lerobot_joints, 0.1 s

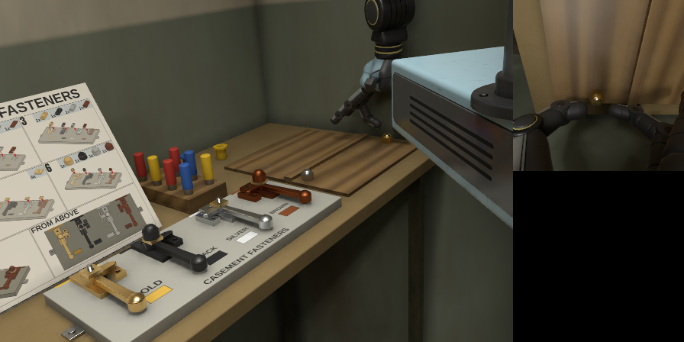R joints -3 50 4 102 -9 22 -33, 754 63 43, 11 0 -99, 69 72 8, 30, tips 0 -28 158, 30 125 157, 0 25 160, -30 125 157. Torso joints 622. Base. Camera -372 403 401, 94 -1 -35, -6 -99 -11
{"j1.pos": -2.7, "j2.pos": 49.6, "j3.pos": 3.6, "j4.pos": 102.0, "j5.pos": -8.5, "j6.pos": 22.2, "j7.pos": -33.3, "grip.pos": 20, "thumb_x.pos": 0.0, "thumb_y.pos": -28.1, "thumb_z.pos": 157.9, "index_x.pos": 30.3, "index_y.pos": 124.5, "index_z.pos": 157.0, "middle_x.pos": 0.0, "middle_y.pos": 25.4, "middle_z.pos": 159.8, "ring_x.pos": -30.3, "ring_y.pos": 124.6, "ring_z.pos": 157.0, "t1.pos": 621.7, "forward.pos": 0.0, "left.pos": 0.0, "turn_left.pos": 0.0}

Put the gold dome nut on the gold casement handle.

{"j1.pos": -3.5, "j2.pos": 51.1, "j3.pos": 2.8, "j4.pos": 101.6, "j5.pos": -8.8, "j6.pos": 21.1, "j7.pos": -32.7, "grip.pos": 20, "thumb_x.pos": 0.0, "thumb_y.pos": -28.1, "thumb_z.pos": 157.9, "index_x.pos": 30.3, "index_y.pos": 124.3, "index_z.pos": 157.4, "middle_x.pos": 0.0, "middle_y.pos": 25.5, "middle_z.pos": 159.7, "ring_x.pos": -30.3, "ring_y.pos": 124.7, "ring_z.pos": 156.9, "t1.pos": 621.7, "forward.pos": -0.1, "left.pos": 0.0, "turn_left.pos": 0.0}
